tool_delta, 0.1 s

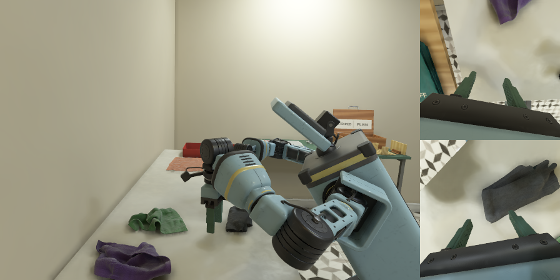R 156 506 1323, 1 100 -1, -44 0 -90, 80. L 23 387 790, 0 100 -1, 32 1 95, 60. Base. Camera 597, 0 19 98, 100 -3 0

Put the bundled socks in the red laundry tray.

R505529485501500497500 L500500500500500500500 B500500500
